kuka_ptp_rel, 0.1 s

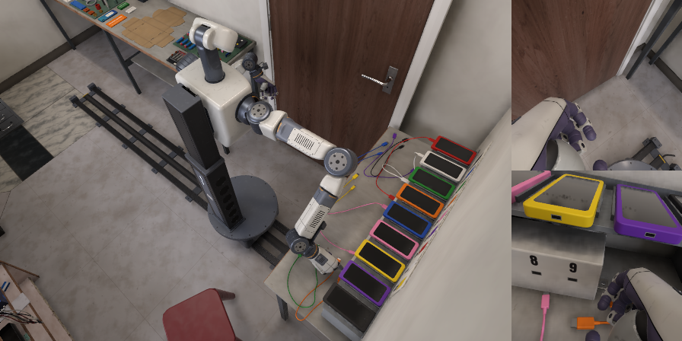R joints 102 81 117 97 -46 -77 -92, -49 -706 821, 45 -4 -89, -10 -100 0, 15, tips 17 26 106, 17 68 108, 6 43 74, -10 40 66, -21 39 59. L joints 15 27 -27 126 52 -96 54, 365 63 866, -51 -44 -74, -86 21 46, 14, tips 17 -26 106, 17 -67 108, 7 -43 74, -10 -40 66, -21 -39 60. Torso joints 690. Base. Camera -451 -867 2104, 31 45 -84, 72 -69 -10

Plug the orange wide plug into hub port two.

R: PTP_REL {A1 0.78, A2 1.18, A3 1.44, A4 -1.54, A5 -0.17, A6 2.00, A7 -1.23}
R: GRIP(15.2)
L: PTP_REL {A1 -0.05, A2 0.05, A3 0.06, A4 0.01, A5 0.05, A6 0.04, A7 -0.05}
L: GRIP(14.5)
